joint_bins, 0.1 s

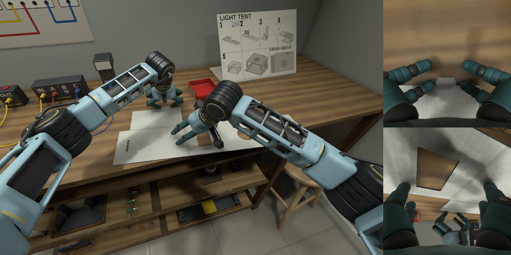R joints 71 9 -68 87 55 -78 -62, 538 101 25, 38 37 -85, -69 73 0, 112, tips 19 -66 131, 19 66 131, -19 66 131, -19 -66 131. L joints 77 29 -66 64 -128 84 -39, 680 251 7, 39 15 -91, 37 -93 0, 40, tips 19 28 112, 19 -28 113, -19 -28 112, -19 28 113. Torso joints 523. Base. Head 13 43. Camera 135 19 428, 71 16 -69, 22 -98 0

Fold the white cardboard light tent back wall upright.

128 128 128 128 128 128 128 255 128 128 128 128 128 128 128 128 128 128 128 128 128 128 128 128 128 128 128 91 128 128 128 128 128 128 128 128 128 128 128 128 128 128 128 128 128 128
